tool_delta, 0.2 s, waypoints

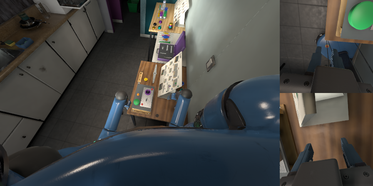R 291 776 348, -6 96 28, 98 11 -16, 67. L -119 778 272, 0 100 0, 95 0 -30, 24. Base. Camera 905, 0 88 47, 100 0 0

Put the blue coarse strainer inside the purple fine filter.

R503539505499503498500 L500500500 B500500500
